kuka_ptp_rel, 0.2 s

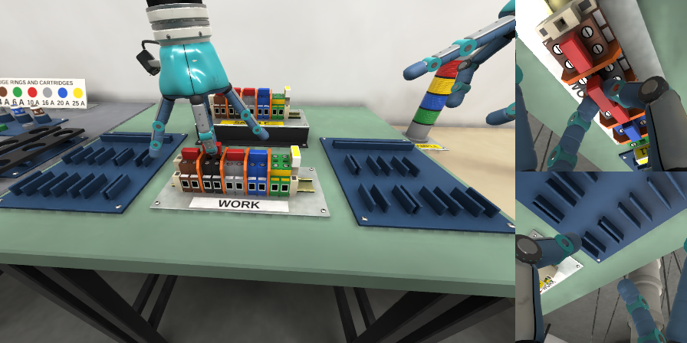R joints 96 71 -94 112 -69 63 51, 427 -222 139, -2 24 -97, -100 -5 0, 46, tips 0 -30 123, 92 0 112, 0 30 123, -96 0 109. L joints 81 46 -78 112 -94 78 102, 405 113 76, 3 -7 -100, 94 33 1, 6, tips 0 10 121, 81 0 120, 0 -10 122, -81 0 120. Torso joints 456. Base. Head 7 36. Camera 164 11 208, 80 10 -59, 13 -99 0

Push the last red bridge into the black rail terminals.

L: PTP_REL {A1 -0.66, A2 -0.32, A3 -0.45, A4 -0.23, A5 -0.87, A6 -0.47, A7 0.01}
L: GRIP(0.0)
